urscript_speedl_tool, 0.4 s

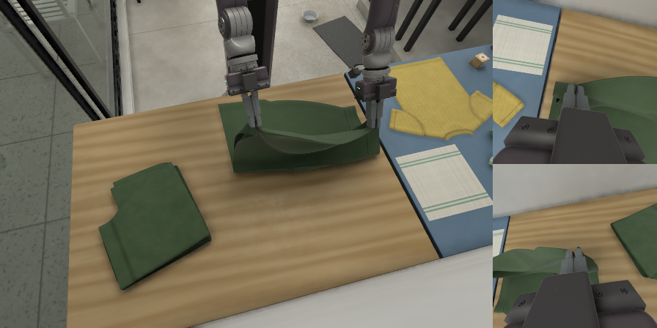R 17 585 411, 20 69 -69, -96 1 -27, 5. L 361 684 475, 14 79 -60, -98 0 -22, 5. Base. Camera 841, -1 89 45, 100 1 0

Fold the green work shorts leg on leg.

speedl(in_tool([-0.073, 0.001, -0.004, -0.03, 0.09, -0.01]), a=5) # right
rq_move(236) # right
speedl(in_tool([-0.040, 0.000, 0.002, 0.00, 0.07, 0.00]), a=5) # left
rq_move(243) # left
set_base([0.000, 0.000, 0.000])
